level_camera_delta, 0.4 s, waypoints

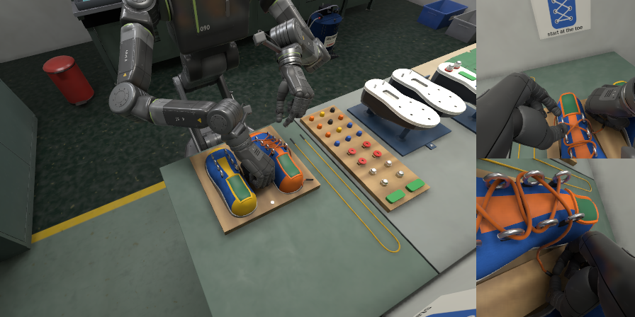R 29 584 356, -13 97 -19, 90 4 -43, 0, tips 17 38 107, 19 53 108, 6 43 74, -10 40 66, -21 39 59. L 103 440 461, -30 85 -43, -55 22 81, 4, tips 15 -33 125, 15 -60 126, 7 -44 75, -10 -41 66, -21 -39 60. Base. Camera 604, -3 80 61, 100 4 0

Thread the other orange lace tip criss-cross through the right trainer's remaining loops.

R500500500500500500500t501504498i501496498m500500495r500500495l500500496 L500500500500500500501t500499500i500500500r500500500l500500500
